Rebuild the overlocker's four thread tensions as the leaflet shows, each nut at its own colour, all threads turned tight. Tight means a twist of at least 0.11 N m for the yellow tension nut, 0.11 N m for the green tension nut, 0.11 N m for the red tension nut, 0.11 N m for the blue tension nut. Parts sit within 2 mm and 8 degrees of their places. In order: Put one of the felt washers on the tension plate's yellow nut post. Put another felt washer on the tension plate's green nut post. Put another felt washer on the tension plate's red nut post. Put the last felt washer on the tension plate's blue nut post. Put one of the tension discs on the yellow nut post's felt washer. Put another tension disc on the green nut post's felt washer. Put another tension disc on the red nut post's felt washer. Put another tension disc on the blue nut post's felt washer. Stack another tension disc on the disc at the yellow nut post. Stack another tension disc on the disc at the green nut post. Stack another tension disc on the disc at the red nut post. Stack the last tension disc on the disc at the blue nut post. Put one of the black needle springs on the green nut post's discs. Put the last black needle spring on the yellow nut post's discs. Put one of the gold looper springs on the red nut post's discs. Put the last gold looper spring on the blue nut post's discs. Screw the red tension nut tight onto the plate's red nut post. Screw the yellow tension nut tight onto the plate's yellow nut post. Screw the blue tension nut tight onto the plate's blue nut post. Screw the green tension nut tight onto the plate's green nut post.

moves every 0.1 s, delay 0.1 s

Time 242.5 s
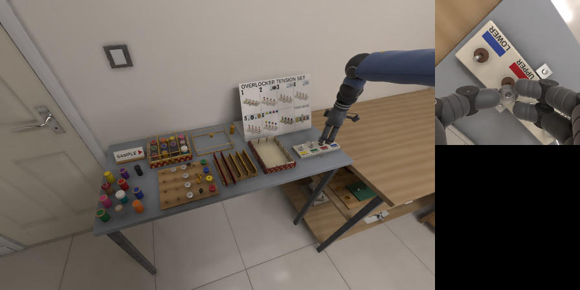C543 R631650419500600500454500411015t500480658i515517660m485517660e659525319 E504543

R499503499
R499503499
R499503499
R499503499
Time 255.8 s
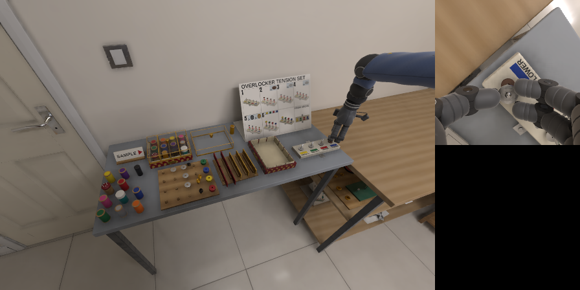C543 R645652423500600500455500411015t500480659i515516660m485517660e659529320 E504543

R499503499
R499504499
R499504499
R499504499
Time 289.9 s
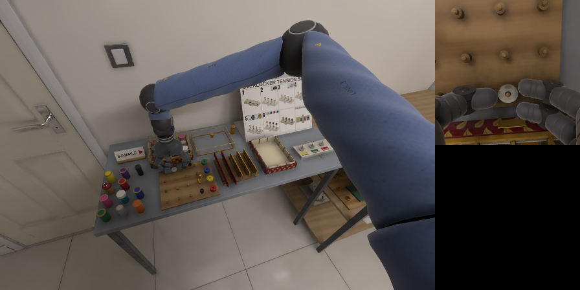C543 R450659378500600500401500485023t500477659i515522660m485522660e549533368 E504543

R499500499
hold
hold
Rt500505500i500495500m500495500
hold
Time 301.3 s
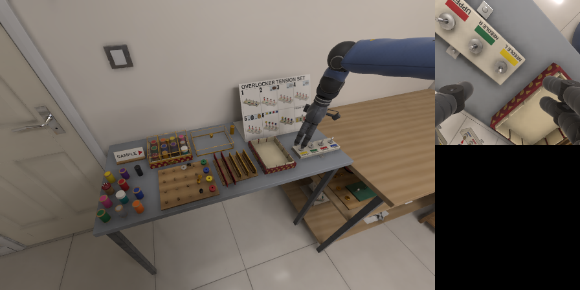C543 R592637407494600501443497418091t500443677i515556678m485556678e657523321 E504543

R445499483500504503500e490504512
R444499483500504503500e488504514
R443498484500503503500e486505516
R444498485500503503500e484504517
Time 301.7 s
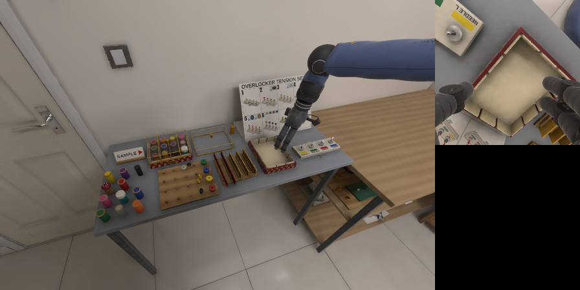C543 R569637400491600502439496421091t500443677i515556678m485556678e652523327 E504543

R443499486500504503500e481504519
R443499487500504503500e479503520
R443499487500504503500
R444499487500504503500
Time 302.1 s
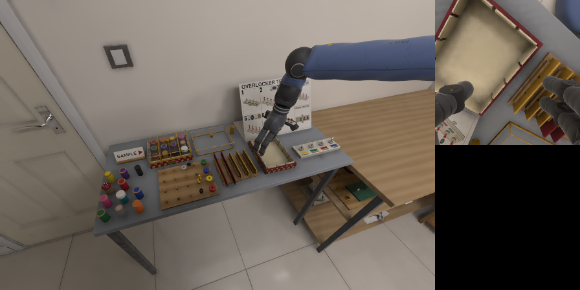C543 R546637394488599503434494425091t500443677i515556678m485556678e642524336 E504543

R444499488500504503500
R443498489500503503500e471504522
R442498490500503503500e469503522
R442498491501504503500e466504522
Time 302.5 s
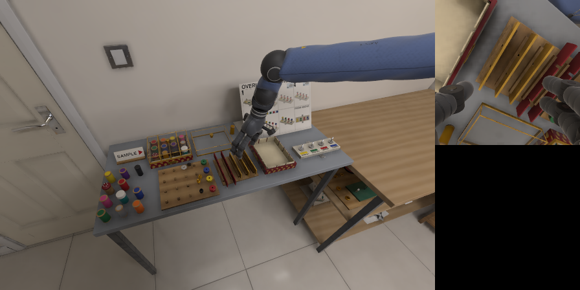C543 R522637390485599504431492428091t500443677i515556678m485556678e629525345 E504543

R443499492501504503500e466505521
R443499492501504503500
R442499493501504503500
R442499493501504502500
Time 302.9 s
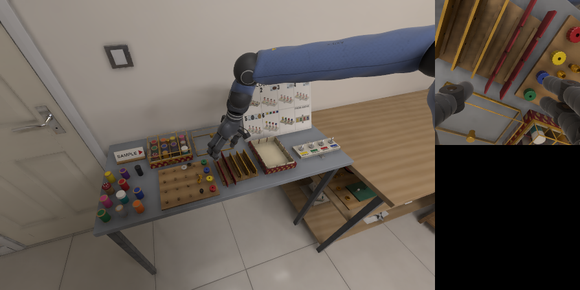C543 R499637387482598506427490433091t500443677i515556678m485556678e613527354 E504543

R443499493500504502500e459504518
R443499493501504503500
R443500493501504503500
R443502492501503502500
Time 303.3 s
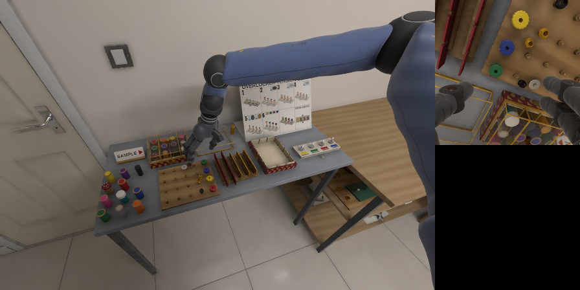C543 R475637384479597508423488437091t500443677i515556678m485556678e594528362 E504543

R447508493501503502500e458512513
R457517494501504503500e467514509
R472522496501504503500e480518506
R487520498501503502500e493520504
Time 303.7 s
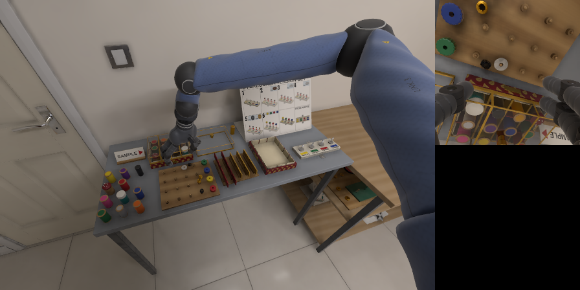C543 R455642382477597510420487441091t500443677i515556678m485556678e579533366 E504543

R497514499501502502500
R500507499501501501500
hold
hold
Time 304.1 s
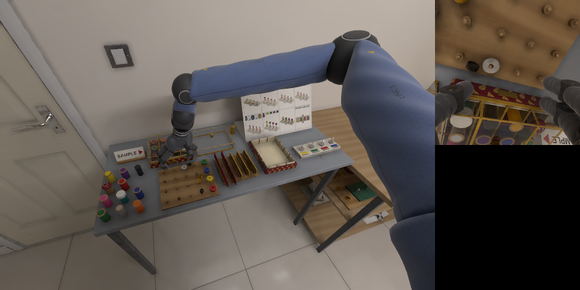C543 R453647382475596511419486443091t500443677i515556678m485556678e578537366 E504543

hold
hold
R500500499
hold
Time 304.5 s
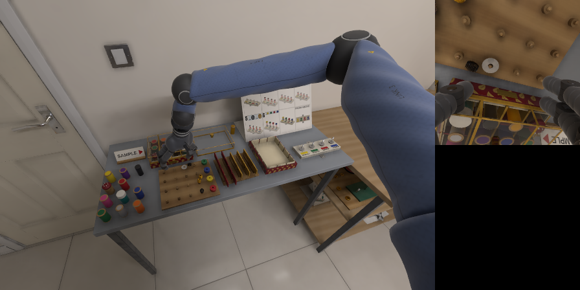C543 R454647382475596511419486443091t500443677i515556678m485556678e579537367 E504543

R499500499
hold
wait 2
R499501499
R498503500
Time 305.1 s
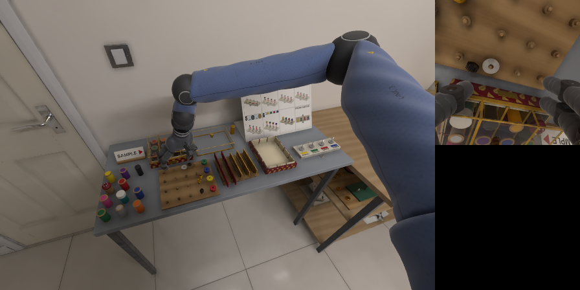C543 R454648382475596511419486443091t500443677i515556678m485556678e579537367 E504543

R498505501
R498505501
R499505500
R499504498
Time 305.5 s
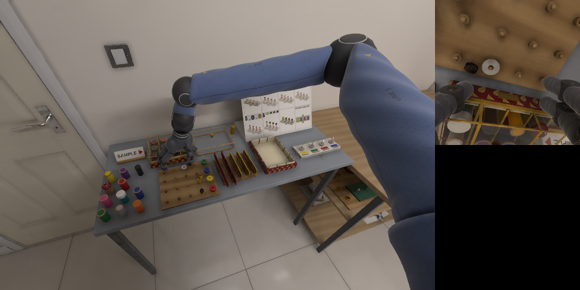C543 R453650382475596511419486443091t500443677i515556678m485556678e578539367 E504543

R500504497
R500503496
R500504496
R500504496
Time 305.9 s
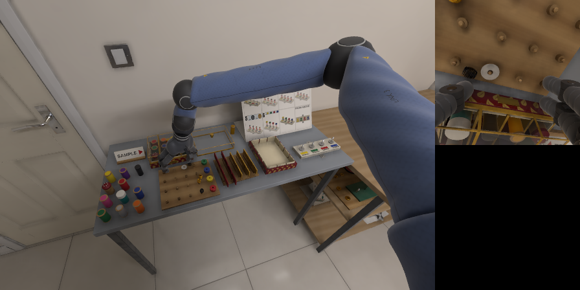C543 R453652381475596511419486443091t500443677i515556678m485556678e578540367 E504543

R500504496
R500504496
R500503495
R499498499
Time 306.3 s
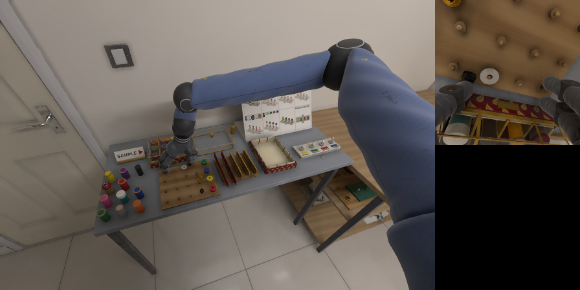C543 R454654380476596512419487443091t500443677i515556678m485556678e578541367 E504543

hold
hold
hold
hold
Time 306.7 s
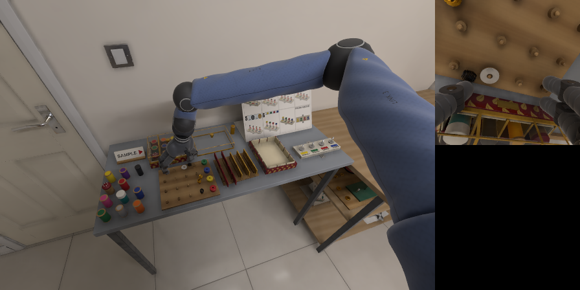C543 R454653380476596511419486443091t500443677i515556678m485556678e578541367 E504543

hold
R499500500
R498500502
R498500503
R498501503
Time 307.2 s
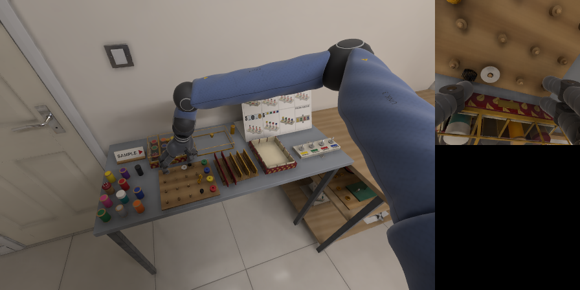C543 R453653381475596511419486443091t500443677i515556678m485556678e578541367 E504543

R498502502
R498502501
R499502500
R500501497
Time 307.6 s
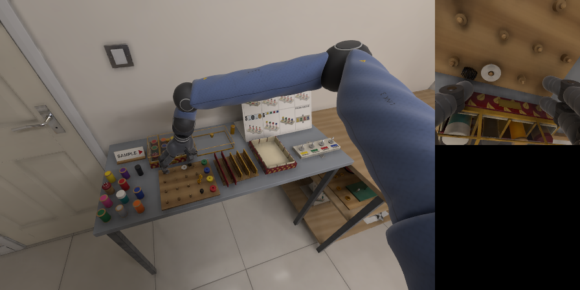C543 R453655382475596511419486443091t500443677i515556678m485556678e578542367 E504543

R500499495
R500498494
R501499494
R501499493
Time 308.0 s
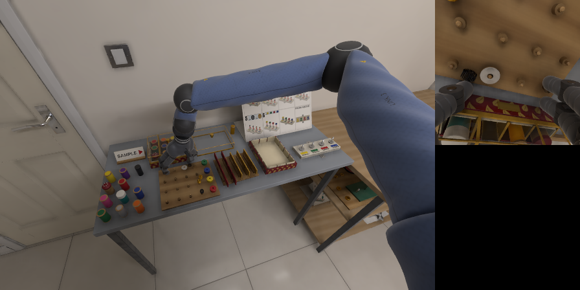C543 R454655380475596511419486443091t500443677i515556678m485556678e579543367 E504543

R501499493
R501499493
R501499493
R501499493
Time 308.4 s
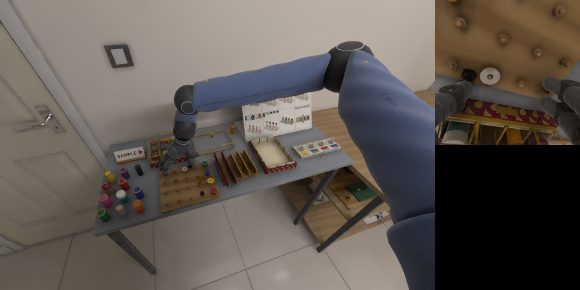C543 R455655378475596511419486443091t500443677i515556678m485556678e579543367 E504543

R500499493
R500499494
R501499493
R501499493
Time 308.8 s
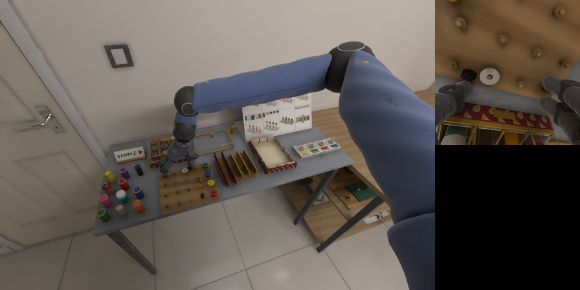C543 R455655376475596511419486443091t500442677i515556678m485556678e580543367 E504543

R501499494t500502500
R500499494
R500499493
R500499493
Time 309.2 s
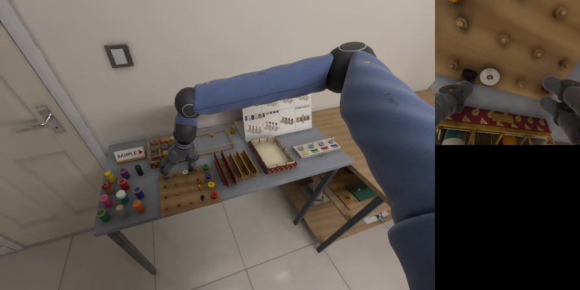C543 R456655373475596511419486443091t500443677i515556678m485556678e580543367 E504543

R501499493e500499500
R501499493e500499500
R500499494e500501500
Re503501499
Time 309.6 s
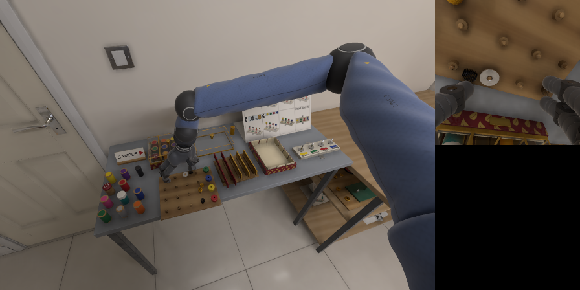C543 R456656371476596511419486443090t500444677i515556678m485556678e581544367 E504543

R499499500t500499500
hold
hold
R499500499
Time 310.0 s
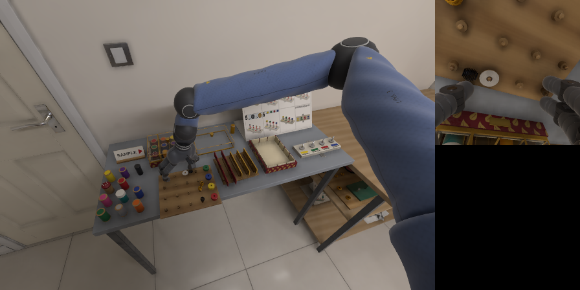C543 R456654371476596511419486443090t500443677i515556678m485556678e580541367 E504543

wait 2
R499499500t500504500i500496500m500496500
R499498500t500512495i500488496m500488496
R499495500i500488495m500488495
R499492500t500511491i500488489m500488489
R499490499t500511488i500487485m500487485
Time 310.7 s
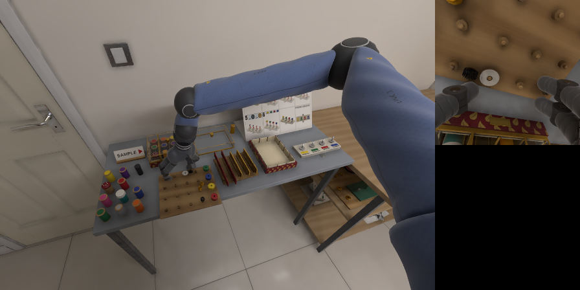C543 R456653371475596511419486443068t500454672i515544674m485544674e581540366 E504543

R499490499t500512488i500488488m500488488
R499490499500497499500t500509491i500489493m500489493
R499490500500492498500i500491498m500491498
R499490500499486497500t500502499i500494499m500494499
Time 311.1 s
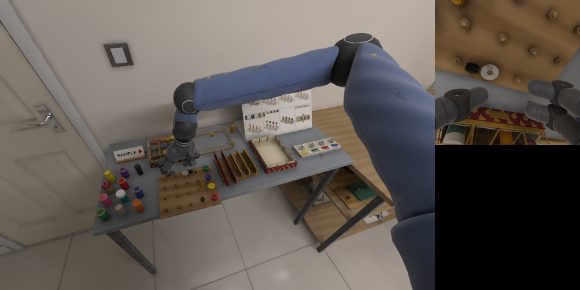C543 R456649372476596511421487441040t500468659i515530661m485530661e580537366 E504543

R500491500499482496500t500502500i500494500m500494500
R501491500499480495500t500505501i500496500m500496500
R502491500499479495500t500503500i500500499m500500499e491483499
R504493500499479495500t500505499i500498499m500498499
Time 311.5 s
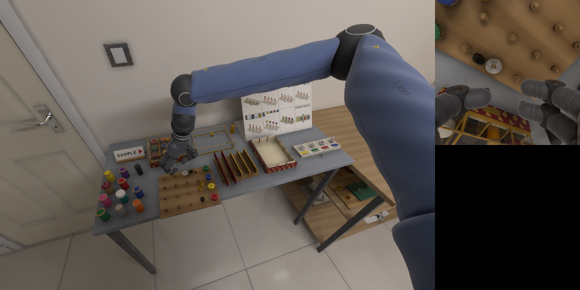C543 R457645372480598503438490422029t500472659i515523660m485523660e578531366 E504543

R506495500500479495500t500503500i500499500m500499500
R507498500501479495500t500502499i500498500m500498500
R506501500501479495500t500506497i500494498m500494498
R505503500501479495500t500501500i500499500m500499500
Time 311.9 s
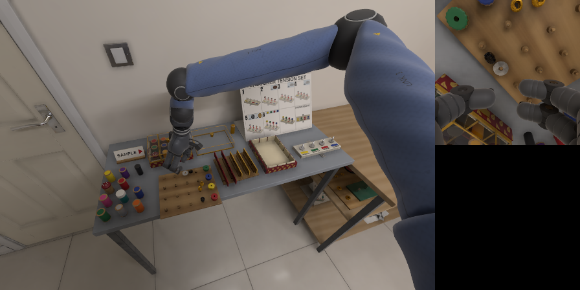C543 R460644372486599498464493407025t500475658i515522660m485522660e574525365 E504543

R504505499502479495500t500504499i500497499m500497499
R503506499502479495500t500499502i500503501m500503501e483488499
R502507499502480495500
R500507499503480495500
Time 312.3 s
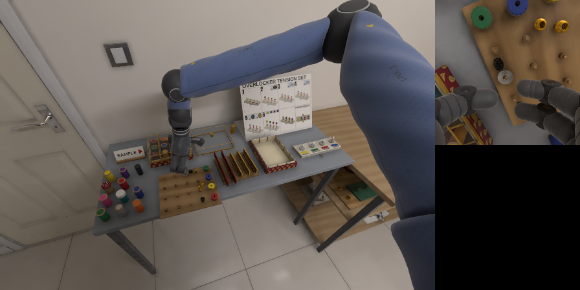C543 R462646372494600497494496400020t500478658i515520659m485520659e567520365 E504543

R500508499503480496500
R499508499503484497500
R499508499502490498500
R499508498501495499500
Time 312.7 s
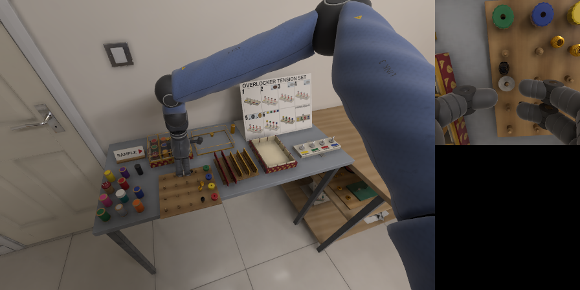C543 R463650372499600500519500402023t500477659i515522660m485522660e561519365 E504543

R499507499
R499504499
hold
hold
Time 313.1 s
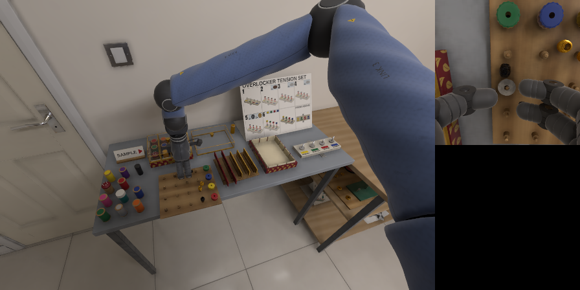C543 R463653372500600500522500402023t500477659i515522660m485522660e560520365 E504543

hold
R499505500
R499510501
R499513500
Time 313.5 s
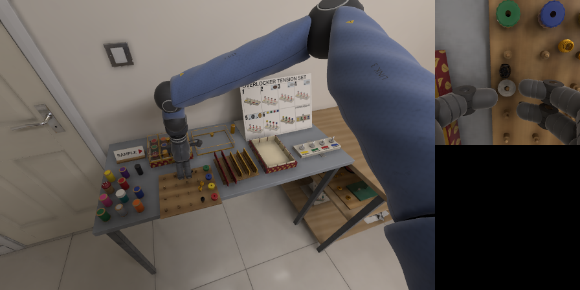C543 R463655372500600500522500402023t500477659i515522660m485522660e560522366 E504543

R499511500
R499506499
R499501499
hold
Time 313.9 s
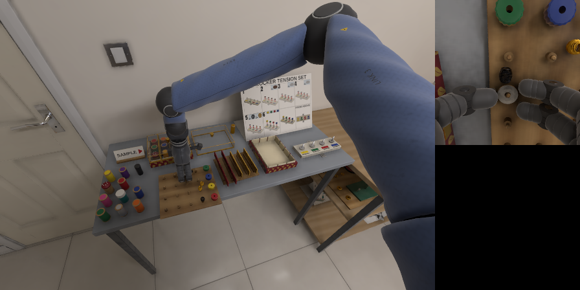C543 R463658372500600500522500402023t500477659i515522660m485522660e560524366 E504543

hold
Rt500506500i500496500m500496500
hold
Ri500496500m500495500
Rt500499500i500496501m500495501
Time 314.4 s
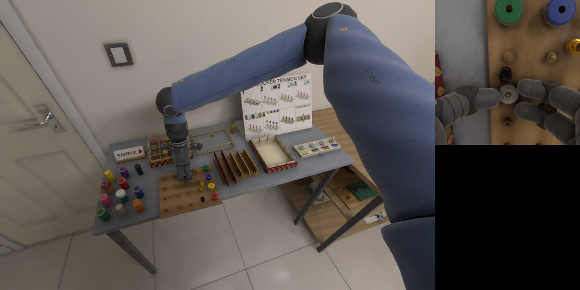C543 R463658372500600500522500402016t500481659i515519660m485519660e560524366 E504543

Ri500499500m500495500
Rt500500499m500500499
Rt500503498i500499499m500499499
Rt500503499m500501500
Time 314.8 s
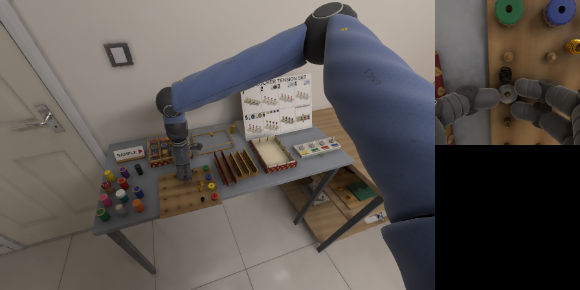C543 R463658372500600500522500402014t500480659i515517660m485516660e560524366 E504543

R499495500m500499500
R499489500
R503479500
R509470501500502500500e514480495
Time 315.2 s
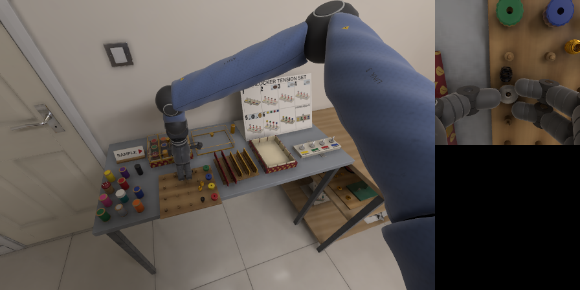C543 R463656372500600500522500402014t500481659i515518660m485516660e561521365 E504543

R521470505500503500500e524478493
R537478510500505500500
R549488513500505500500i500498499m500498499
R553495514500505500500
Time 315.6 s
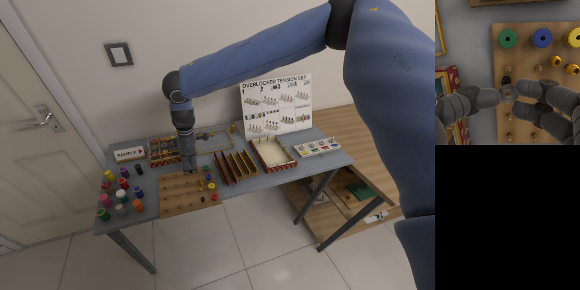C543 R475645376500600501517501401014t500481659i515518660m485516660e576514363 E504543

R554499514500506499500e547499491
R552499514500506499500e544500490
R552498514500506499500t500503499e544499488
R553500514500505499500e545500486
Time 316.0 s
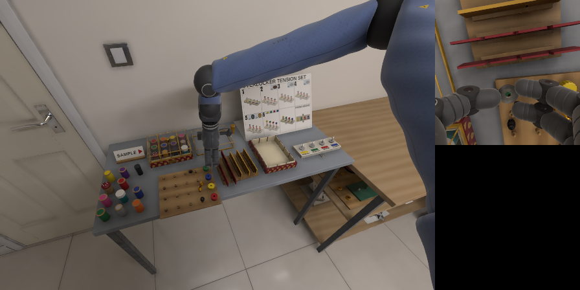C543 R497645382500600501509501400014t500481659i515517660m485516660e595514358 E504543

R552499514500505500500e542502485
R552499514500506500500e541502484
R553498514500506499500
R552498514500505499500
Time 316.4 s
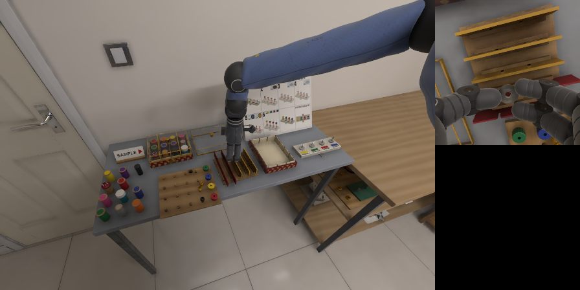C543 R519645388499600500500500400014t500481659i515517660m485516660e613514351 E504543

R552499514500505499500i500497499
R553499514500506499500e535502481
R553499514500506499500e534501480
R553499514500506499500e532502480
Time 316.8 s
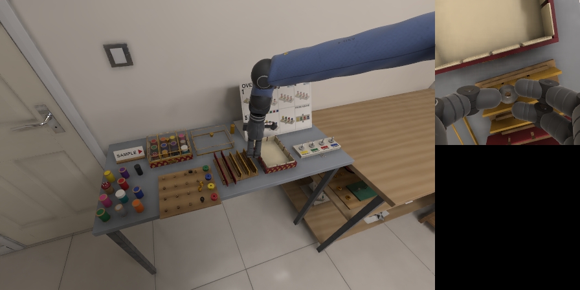C543 R542645395500600500492500400014t500481659i515517660m485516660e628514342 E504543

R552499513500505499500e530504481
R552498514501505499500e528504481
R552498514501506500500e526504481
R552498514500506500500
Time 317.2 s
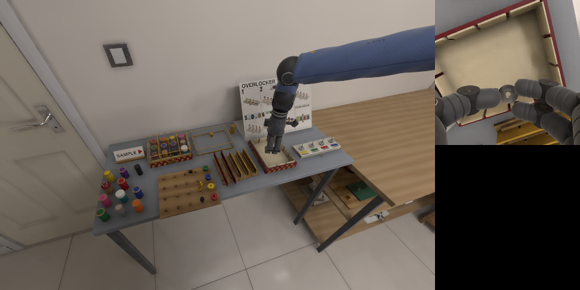C543 R564645401500600500485500401014t500481659i515517660m485516660e641515334 E504543

R553498514500506499500
R552499514500505499500t500503498m500497498
R553499514501505499500e517504486
R553499514501506499500e515504487
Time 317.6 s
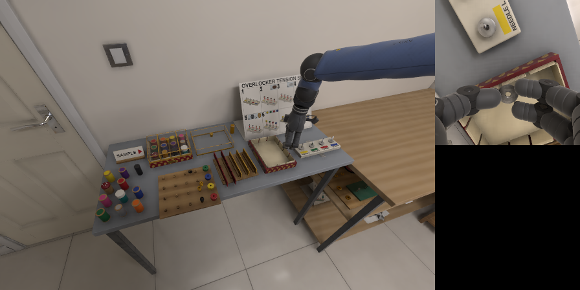C543 R586645407499600499477499403014t500481659i515517660m485516660e649517327 E504543

R552498514501506499500e514506488
R553498513500506499500e512506490
R553498513500505499500e510504491
R552498514501505499500e508506494
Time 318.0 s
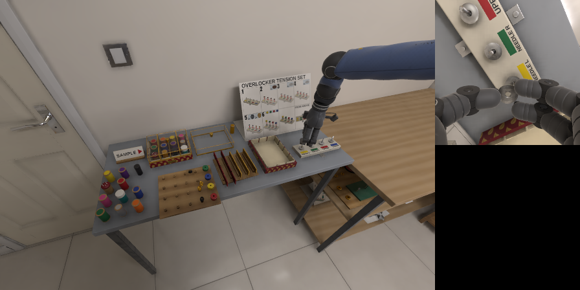C543 R609645413500600500469499405014t500481659i515517660m485516660e655518322 E504543

R553498514501506499500e510515494
R552497514500506499500e510520495
R550499512500506499500e506518499
R545500512500505499500e502511501
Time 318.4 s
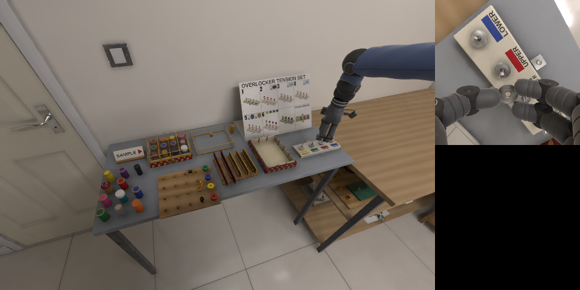C543 R631645419500600500461499408014t500481659i515517660m485516660e659524319 E504543

R534501509501505499500e499508504
R522503506501504499500
R511502503501503499500
R504500501
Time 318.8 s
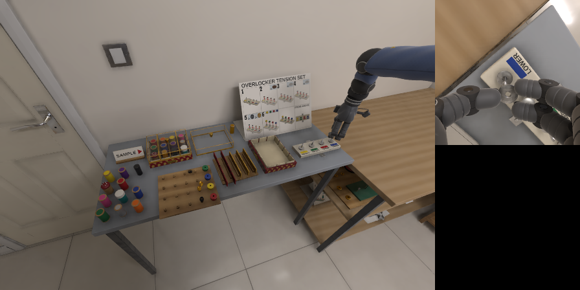C543 R644647423500600500455500411014t500481659i515517660m485516660e659526319 E504543

hold
hold
hold
R499498499
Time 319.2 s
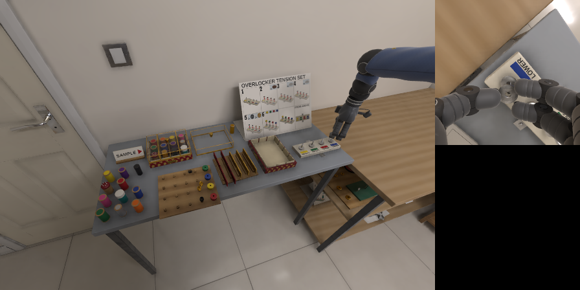C543 R645647423500600500454501411014t500481659i515517660m485516660e659526319 E504543

hold
R499497499
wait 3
R498499499
R497500498
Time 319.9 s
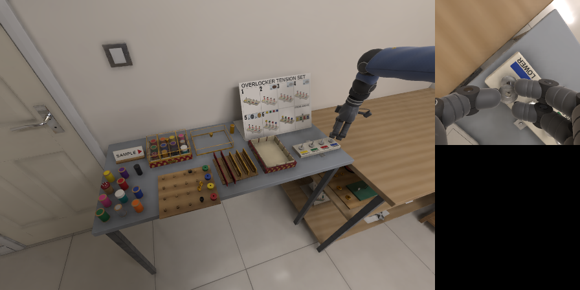C543 R645647423500600500454501411014t500481659i515517660m485516660e659526319 E504543

R497501498
R498502498
R499503499
R500504499
